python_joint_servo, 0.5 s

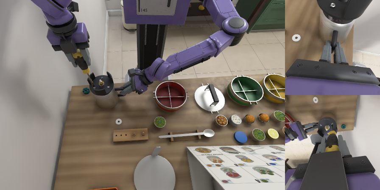R joints 154 15 14 79 9 -94 28, 550 -264 291, 0 0 -100, 18 -98 0, 33. L joints 85 17 80 84 98 35 -36, 522 -150 62, 10 -76 -64, -99 -13 0, 14. Torso joints 702. Base. Camera 895 -59 674, -50 0 -87, -2 100 1
right.servo_j([2.684, 0.259, 0.238, 1.372, 0.157, -1.646, 0.494])
right.gripper.move(0.033)
left.servo_j([1.485, 0.291, 1.392, 1.474, 1.714, 0.619, -0.635])
left.gripper.move(0.014)
torso.move(0.702)
base.move(0.000, 0.000, 0.000)

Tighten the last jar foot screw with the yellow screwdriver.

right.servo_j([2.563, 0.510, 0.584, 1.363, -0.132, -1.804, -0.595])
right.gripper.move(0.023)
left.servo_j([1.484, 0.290, 1.394, 1.472, 1.716, 0.619, -0.635])
left.gripper.move(0.000)
